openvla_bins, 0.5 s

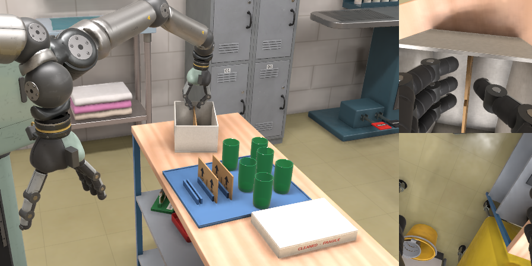R -255 130 894, -3 90 44, 66 -31 69, 126, tips 0 -75 145, 23 74 147, 0 74 147, -23 74 147. L -19 -112 1863, -15 89 43, 99 11 12, 16, tips 0 18 145, 23 -16 147, 0 -16 147, -23 -16 147. Base. Camera 1569, 3 -90 -44

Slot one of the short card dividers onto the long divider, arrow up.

128 128 128 128 128 128 255 128 128 128 128 128 128 128 128 128 128 128 128 140 119 54 128 115 122 34 128 128 128 128 128 128 128 128 128 128 128 128 128 128 128
